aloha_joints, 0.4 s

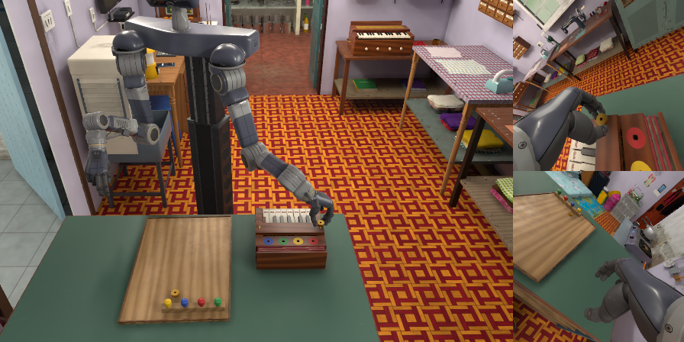R joints -34 10 32 114 12 -89 -26, 440 -118 998, 0 0 -100, 86 50 0, 64, tips 15 7 125, 24 86 125, 6 86 125, -10 40 66, -22 39 59. L joints 64 32 -17 73 -29 -101 82, 265 636 945, 0 0 -100, 73 -68 0, 18, tips 15 -30 125, 24 -64 126, 6 -62 125, -10 -42 56, -22 -42 51. Torso joints 709. Base. Camera 1338 856 1890, -76 -32 -56, -39 92 0
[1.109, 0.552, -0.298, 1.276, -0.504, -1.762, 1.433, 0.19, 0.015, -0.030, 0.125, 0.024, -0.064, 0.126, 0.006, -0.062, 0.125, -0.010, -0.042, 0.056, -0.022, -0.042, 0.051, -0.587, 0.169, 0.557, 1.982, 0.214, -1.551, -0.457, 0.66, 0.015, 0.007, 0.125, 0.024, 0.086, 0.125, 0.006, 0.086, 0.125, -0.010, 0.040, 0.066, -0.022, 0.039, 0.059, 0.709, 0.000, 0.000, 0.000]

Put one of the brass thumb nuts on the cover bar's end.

[1.105, 0.548, -0.297, 1.264, -0.504, -1.749, 1.444, 0.03, 0.017, -0.044, 0.121, 0.023, -0.055, 0.124, 0.006, -0.057, 0.123, -0.010, -0.043, 0.055, -0.022, -0.042, 0.051, -0.587, 0.170, 0.557, 1.981, 0.214, -1.551, -0.458, 0.67, 0.015, 0.008, 0.125, 0.024, 0.086, 0.125, 0.006, 0.086, 0.125, -0.010, 0.040, 0.065, -0.021, 0.039, 0.059, 0.709, 0.000, 0.000, 0.000]
